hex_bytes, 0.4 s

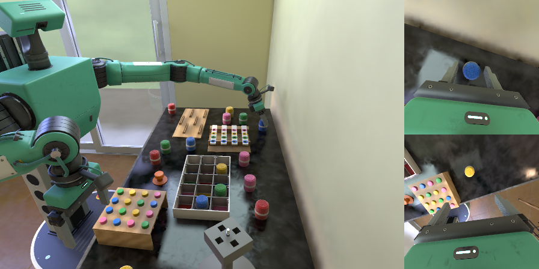R -268 443 389, 0 100 0, -28 0 -96, 110. L 300 626 1173, 41 91 0, 3 -1 -100, 63. Base. Camera 684, -2 51 86, 100 4 0

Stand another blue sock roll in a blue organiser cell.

8008008008008008000008067FD7F37F98097FDA83800800800
